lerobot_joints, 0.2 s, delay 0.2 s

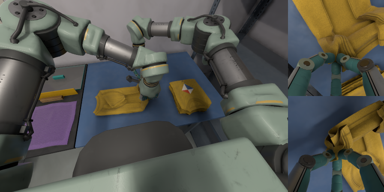R joints 97 16 -104 71 -104 108 78, 538 -88 118, -22 0 -97, -49 86 11, 2, tips 0 -8 148, 8 5 148, -6 6 147. L joints 106 -4 -106 109 -118 88 87, 394 -95 118, 23 1 -97, 97 0 23, 3, tips 0 9 147, 9 -5 147, -8 -4 147. Torso joints 328. Base. Head -12 54. Camera 98 -16 552, 57 -12 -82, -20 -98 0
{"right_j1.pos": 97.2, "right_j2.pos": 16.2, "right_j3.pos": -104.0, "right_j4.pos": 71.2, "right_j5.pos": -103.9, "right_j6.pos": 107.8, "right_j7.pos": 77.9, "right_grip.pos": 2, "right_thumb_x.pos": 0.0, "right_thumb_y.pos": -8.4, "right_thumb_z.pos": 147.7, "right_index_x.pos": 8.3, "right_index_y.pos": 5.3, "right_index_z.pos": 147.8, "right_middle_x.pos": -6.4, "right_middle_y.pos": 6.2, "right_middle_z.pos": 146.8, "left_j1.pos": 106.2, "left_j2.pos": -4.1, "left_j3.pos": -106.1, "left_j4.pos": 108.7, "left_j5.pos": -118.2, "left_j6.pos": 87.9, "left_j7.pos": 87.3, "left_grip.pos": 2, "left_thumb_x.pos": 0.0, "left_thumb_y.pos": 8.6, "left_thumb_z.pos": 147.1, "left_index_x.pos": 9.3, "left_index_y.pos": -4.9, "left_index_z.pos": 146.8, "left_middle_x.pos": -8.3, "left_middle_y.pos": -4.3, "left_middle_z.pos": 147.2, "t1.pos": 327.5, "forward.pos": 0.0, "left.pos": 0.0, "turn_left.pos": 0.0, "pan.pos": -11.6, "tilt.pos": 54.4}

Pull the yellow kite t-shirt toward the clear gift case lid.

{"right_j1.pos": 97.3, "right_j2.pos": 15.2, "right_j3.pos": -103.8, "right_j4.pos": 70.5, "right_j5.pos": -103.7, "right_j6.pos": 108.0, "right_j7.pos": 78.1, "right_grip.pos": 26, "right_thumb_x.pos": 0.0, "right_thumb_y.pos": 20.6, "right_thumb_z.pos": 128.1, "right_index_x.pos": -25.2, "right_index_y.pos": -14.9, "right_index_z.pos": 118.1, "right_middle_x.pos": 25.0, "right_middle_y.pos": -13.9, "right_middle_z.pos": 118.1, "left_j1.pos": 106.6, "left_j2.pos": -3.2, "left_j3.pos": -106.0, "left_j4.pos": 109.8, "left_j5.pos": -118.1, "left_j6.pos": 88.1, "left_j7.pos": 87.3, "left_grip.pos": 24, "left_thumb_x.pos": 0.0, "left_thumb_y.pos": -19.0, "left_thumb_z.pos": 128.4, "left_index_x.pos": -23.5, "left_index_y.pos": 13.8, "left_index_z.pos": 118.4, "left_middle_x.pos": 24.8, "left_middle_y.pos": 14.6, "left_middle_z.pos": 117.8, "t1.pos": 327.5, "forward.pos": 0.1, "left.pos": 0.0, "turn_left.pos": 0.0, "pan.pos": -11.7, "tilt.pos": 54.4}
